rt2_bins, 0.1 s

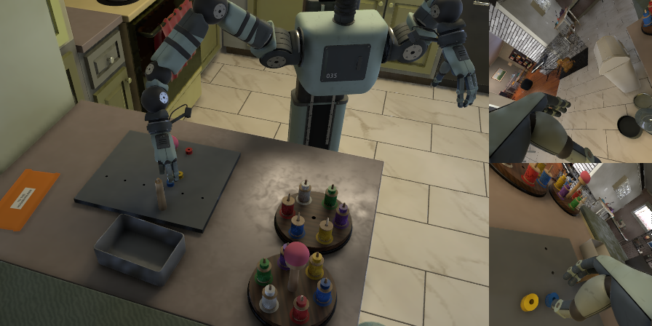R 437 -541 62, 0 1 -100, 99 15 0, 32, tips 12 17 104, 20 62 105, 5 61 105, -8 34 55. L 446 166 281, 0 0 -100, -96 -29 0, 81, tips 13 10 103, 18 -89 104, 3 -89 105, -11 -90 102. Base. Camera 1383 -436 910, -75 7 -66, 9 100 0

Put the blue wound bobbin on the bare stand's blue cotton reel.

0 128 126 126 128 128 128 155 128 128 128 128 128 128 128 128 128 128 128 128 128 128 128 128 128 128 0 128 128 128 128 128 128 128 128 128 128 128 128 128 128 128
